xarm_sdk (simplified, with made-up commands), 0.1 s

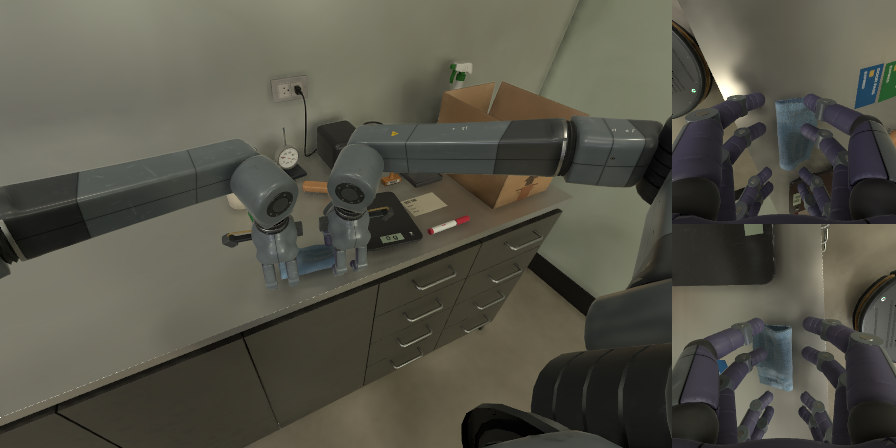R 550 -286 56, 27 -6 -96, -94 22 -28, 48, tips 22 -34 175, 22 33 176, -22 34 176, -22 -34 176. L 581 -148 56, 25 -7 -97, 93 -25 26, 48, tips 22 34 176, 22 -34 176, -22 -34 176, -22 34 176. Camera 123 -40 594, 65 -35 -67, -48 -88 0
right.set_servo_cartesian([549.6, -286.2, 56.2, -164.0, 0.0, -103.3])
right.set_gripper_position(267)
right.move_thumb(22.1, -33.5, 175.4)
right.move_index(22.1, 33.3, 175.6)
right.move_middle(-22.1, 33.8, 175.8)
right.move_ring(-22.1, -33.9, 175.9)
left.set_servo_cartesian([581.0, -147.9, 55.7, 164.8, -0.2, 74.7])
left.set_gripper_position(269)
left.move_thumb(22.1, 33.6, 176.1)
left.move_index(22.1, -33.5, 176.2)
left.move_middle(-22.1, -34.2, 176.0)
left.move_ring(-22.1, 33.6, 175.9)

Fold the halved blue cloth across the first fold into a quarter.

right.set_servo_cartesian([541.3, -307.8, 77.7, -170.0, -0.2, -103.3])
right.set_gripper_position(265)
right.move_thumb(22.1, -33.6, 175.4)
right.move_index(22.1, 33.0, 175.6)
right.move_middle(-22.1, 34.5, 175.6)
right.move_ring(-22.1, -34.4, 175.8)
left.set_servo_cartesian([578.0, -153.4, 66.1, 169.0, -0.2, 67.6])
left.set_gripper_position(267)
left.move_thumb(22.1, 33.9, 176.1)
left.move_index(22.1, -33.2, 175.9)
left.move_middle(-22.1, -34.5, 176.0)
left.move_ring(-22.1, 33.4, 175.9)
